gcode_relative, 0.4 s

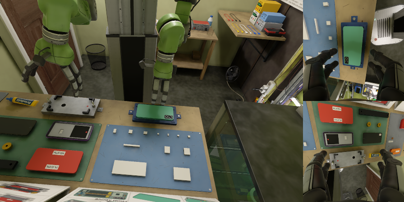R 355 -276 202, 6 -33 -94, -19 -93 31, 126, tips 18 -74 147, 18 74 147, -18 74 147, -18 -74 147. L 326 79 99, 18 -10 -98, -96 19 -20, 81, tips 19 48 147, 18 -48 147, -18 -49 147, -18 48 147. Base. Camera 797 -47 550, -69 15 -71, 14 99 7

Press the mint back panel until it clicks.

T1 G91 G1 X-0.4 Y0.2 Z0.2
T2 G91 G1 X-21.9 Y11.0 Z39.0 A-5.5 B-11.5 C0.6 S81.3
